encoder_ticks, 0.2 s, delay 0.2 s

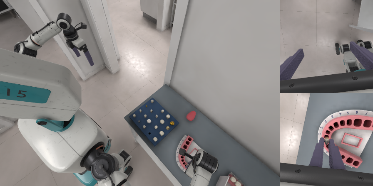R joints 92 103 -90 109 -90 92 -82, 300 -533 936, 0 0 -100, 100 -4 0, 13. L joints 125 61 -95 100 112 -112 43, 400 330 1145, 0 0 -100, 0 -100 0, 128. Torso joints 363. Base. Camera 131 -388 1786, 37 35 -86, 62 -78 -5
3097,3219,1020,3291,1028,3094,1120,13,3472,2746,972,3191,3326,769,2536,128,363,0,0,2048

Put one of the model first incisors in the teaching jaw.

3067,3220,987,3291,1014,3032,1121,10,3472,2746,972,3191,3326,769,2536,128,363,0,0,2048
